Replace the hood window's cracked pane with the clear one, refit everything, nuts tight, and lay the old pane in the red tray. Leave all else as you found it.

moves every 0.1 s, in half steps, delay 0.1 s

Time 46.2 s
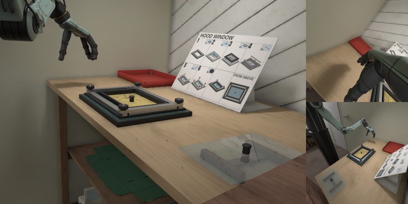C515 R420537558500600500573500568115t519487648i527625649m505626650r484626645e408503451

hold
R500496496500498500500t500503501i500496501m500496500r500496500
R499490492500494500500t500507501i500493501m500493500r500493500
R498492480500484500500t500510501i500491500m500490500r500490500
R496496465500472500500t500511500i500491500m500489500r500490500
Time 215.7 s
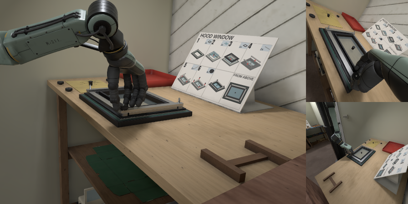C515 R482556449500600500546500589036t519529649i527584650m505583650r484585645e389518425

Rt500506500i500496500m500495500r500495500
Rt500505500i500496500m500495500r500495500
Rt500500499i500495500m500495500r500495500
Rt500499499i500495500m500495500r500495500
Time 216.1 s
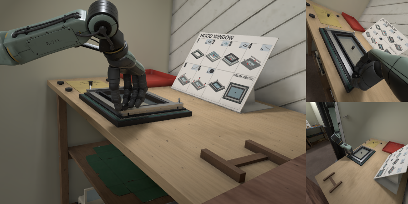C515 R482556449500600500546500589026t519534649i527580650m505578650r484579645e389518425

Ri500495500m500495500r500495500
Ri500495500m500500499r500495500
Rt500504499i500499499m500499499r500495500
Rt501513497i500495498m500497498
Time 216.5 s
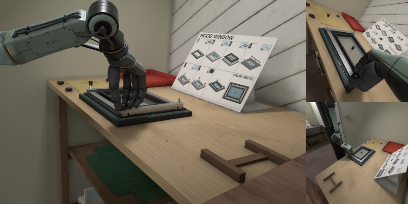C515 R483556449500600500546500589023t519532649i527575650m505574650r484572645e389518425

Rt501516496i500493497m500495498
R500500500500510500500
R500500500500524500500i500492498m500495499
R500498502500534500500
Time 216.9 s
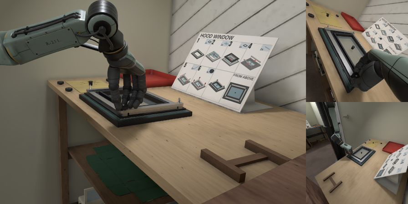C515 R482556449500600500551500586020t519535648i527574649m505574649r484569645e387518425

R500498500500538500500m501494498
R502500500500532500500t504513497
R502500500500522498500t505515496i499492497m501493497
R500500500500516498500t506518495i499491497m500492497
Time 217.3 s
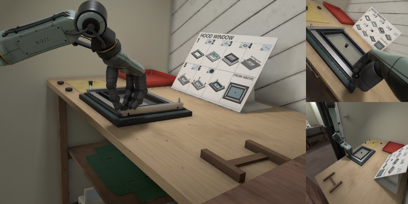C515 R482556449500600500571500571020t517535648i528573650m506574650r484569645e381519426

R500500500500512500500t506520494i499491497
R500500500500512500500
R500500500498514500500
R500500500498514500500i499490497
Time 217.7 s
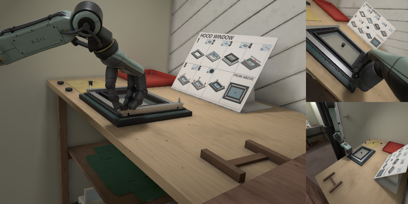C515 R482556449500600500577500564020t517535648i528573649m505574650r484569645e379520426

R500500500500512500500
R500500500500512500500
R500500500500514500500t507520495
R500500500500514500500
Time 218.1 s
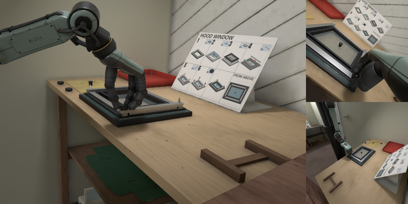C515 R482556449500600500583500556020t517535648i528573650m505574650r484569645e376520427

R500500500500514500500
R500500500500514500500
R500500500500512500500
R500500500500512500500
